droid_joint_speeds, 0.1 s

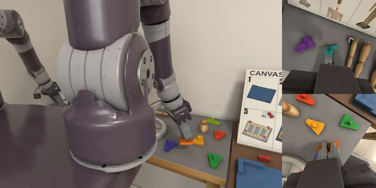R joints -1 -2 81 73 -55 25 108, 420 -258 69, 21 -34 -92, -83 -56 2, 12. L joints 36 45 33 63 44 22 -73, 546 469 65, 45 1 -89, 2 -100 0, 22. Torso joints 702. Base. Camera -139 -314 383, 89 36 -29, 37 -93 -2

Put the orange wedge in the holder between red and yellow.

[-0.13, 0.06, -0.24, 0.12, -0.04, -0.11, -0.53, 1.00, 0.00, 0.00, 0.00, 0.00, 0.00, 0.00, 0.00, 0.76, 0.000, 0.000, 0.000, 0.00]
